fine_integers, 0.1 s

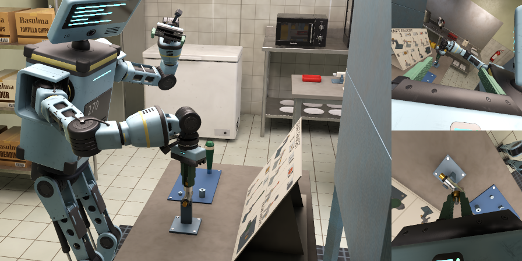R 549 -351 143, 0 0 -100, -87 50 0, 16. L 337 168 506, 21 -97 -12, -94 -23 25, 110. Base. Camera 875 -1691 823, -21 92 -35, 98 22 1
54887,-35111,14279,-15726,27141,-11,1648,33726,16771,50593,15588,-9564,11160,11000,0,0,0

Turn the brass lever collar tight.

54873,-35107,14288,-15727,27141,-11,2648,33708,16780,50604,15588,-9562,11160,11000,-6,2,0
